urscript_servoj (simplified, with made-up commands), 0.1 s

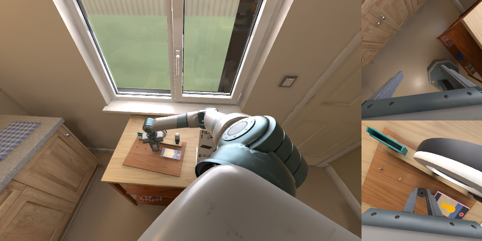R joints 36 42 -61 84 53 -75 78, 560 -342 836, 0 -1 -100, -67 -74 0, 28. L joints 40 58 -52 124 67 -97 55, 464 332 1057, 0 0 -100, 0 -100 0, 128. Torso joints 947. Base. Head -51 47. Camera 106 -62 1672, 43 -53 -73, -78 -63 0
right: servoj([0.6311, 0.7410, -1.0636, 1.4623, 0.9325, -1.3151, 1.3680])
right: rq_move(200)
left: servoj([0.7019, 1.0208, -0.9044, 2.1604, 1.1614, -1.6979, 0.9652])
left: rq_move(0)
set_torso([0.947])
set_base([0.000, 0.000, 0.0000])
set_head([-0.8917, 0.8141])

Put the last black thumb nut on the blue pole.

right: servoj([0.6681, 0.8171, -1.0433, 1.6076, 0.9819, -1.4085, 1.3901])
right: rq_move(254)
left: servoj([0.7011, 1.0210, -0.9047, 2.1610, 1.1604, -1.6973, 0.9657])
set_head([-0.8903, 0.8144])
